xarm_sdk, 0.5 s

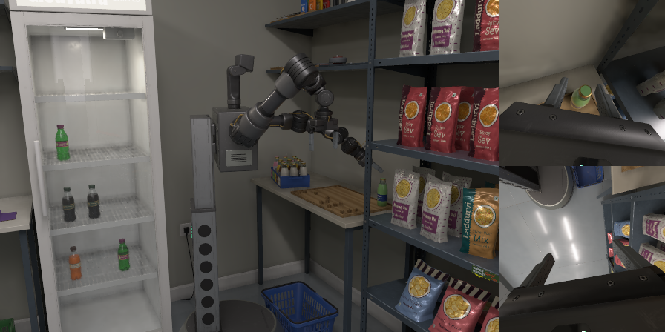R 399 -290 1203, -1 0 -100, 96 28 -1, 110. L 841 104 1001, 75 -22 -62, -28 -96 0, 52. Base. Camera -184 -2096 1499, 14 97 -20, 99 -15 -2
right.set_servo_cartesian([398.5, -289.8, 1202.8, -179.7, -0.1, 106.2])
right.set_gripper_position(850)
left.set_servo_cartesian([841.2, 103.5, 1000.8, 180.0, -51.4, -16.4])
left.set_gripper_position(400)
base.move(0.0, 0.0, 0.0)

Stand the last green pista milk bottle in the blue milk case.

right.set_servo_cartesian([398.1, -289.3, 1203.1, -179.7, -0.2, 106.2])
left.set_servo_cartesian([851.8, 84.4, 995.7, 180.4, -52.2, -17.0])
